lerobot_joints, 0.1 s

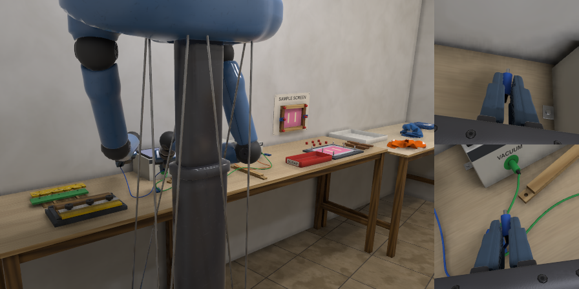R joints -34 -25 124 -37 -73 -122, 394 -157 911, 67 -24 -71, -35 -94 0, 13. L joints -34 22 66 -32 -50 -135, 654 -57 884, 74 -1 -67, -1 -100 1, 13. Torso joints 737. Base. Camera -936 561 1371, 77 -59 -23, -60 -80 1
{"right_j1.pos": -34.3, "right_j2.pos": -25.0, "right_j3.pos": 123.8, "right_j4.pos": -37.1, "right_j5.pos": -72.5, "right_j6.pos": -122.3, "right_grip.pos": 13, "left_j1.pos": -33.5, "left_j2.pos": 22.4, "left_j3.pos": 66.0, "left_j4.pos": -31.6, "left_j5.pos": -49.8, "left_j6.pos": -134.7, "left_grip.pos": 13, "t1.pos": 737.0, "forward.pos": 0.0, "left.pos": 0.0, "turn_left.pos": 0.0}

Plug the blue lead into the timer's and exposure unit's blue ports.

{"right_j1.pos": -34.0, "right_j2.pos": -23.7, "right_j3.pos": 128.6, "right_j4.pos": -36.1, "right_j5.pos": -77.3, "right_j6.pos": -126.4, "right_grip.pos": 0, "left_j1.pos": -33.1, "left_j2.pos": 20.9, "left_j3.pos": 79.2, "left_j4.pos": -28.8, "left_j5.pos": -61.4, "left_j6.pos": -140.0, "left_grip.pos": 0, "t1.pos": 737.0, "forward.pos": -0.1, "left.pos": -0.1, "turn_left.pos": 0.0}
